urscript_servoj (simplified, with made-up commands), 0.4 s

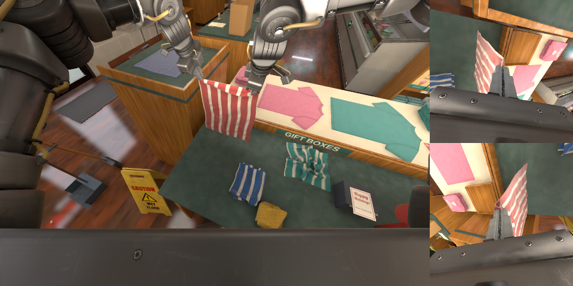R joints 123 15 -117 100 -70 3 106, 609 -152 1174, 42 -9 -90, -82 38 -42, 2. L joints 109 9 -102 63 -65 12 33, 708 63 1174, 35 -25 -90, 82 -38 42, 2. Torso joints 816. Base. Head 0 54. Camera 123 -1 1502, 58 0 -81, 0 -100 0
right: servoj([2.1457, 0.2542, -2.0334, 1.7374, -1.2225, 0.0517, 1.8494])
right: rq_move(250)
left: servoj([1.8946, 0.1630, -1.7856, 1.1006, -1.1426, 0.2095, 0.5723])
left: rq_move(251)
set_torso([0.816])
set_base([0.000, 0.000, 0.0000])
set_head([-0.0008, 0.9500])

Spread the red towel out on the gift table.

right: servoj([2.0779, 0.2176, -2.0464, 1.9161, -1.2048, -0.0711, 2.0584])
right: rq_move(248)
left: servoj([1.8110, 0.3059, -1.7555, 1.4160, -1.1096, 0.0375, 0.7006])
left: rq_move(248)
set_base([0.000, 0.000, -0.0001])
set_head([-0.0018, 0.9490])
